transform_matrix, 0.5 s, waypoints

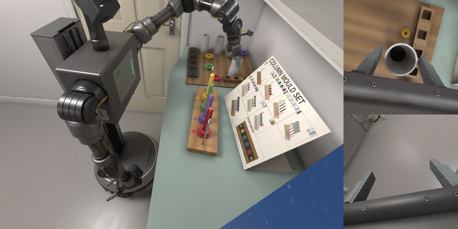R 16 -327 367, -71 -60 -37, -47 79 -39, 110. L 677 360 976, 40 4 -91, 8 -100 -1, 73. Base. Camera 447 -599 1487, -11 66 -74, 98 18 2
right matrix: -0.522 -0.471 -0.712 0.016 0.103 0.793 -0.600 -0.327 0.847 -0.386 -0.365 0.367; gripper: 0.110
left matrix: 0.912 0.081 0.403 0.677 0.071 -0.997 0.038 0.360 0.405 -0.006 -0.914 0.976; gripper: 0.073
base: 0.000 0.000 0.000

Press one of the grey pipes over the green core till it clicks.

right matrix: -0.522 -0.470 -0.712 0.016 0.103 0.794 -0.600 -0.327 0.847 -0.386 -0.366 0.367
left matrix: 0.911 0.080 0.404 0.677 0.071 -0.997 0.037 0.359 0.405 -0.005 -0.914 0.972; gripper: 0.046
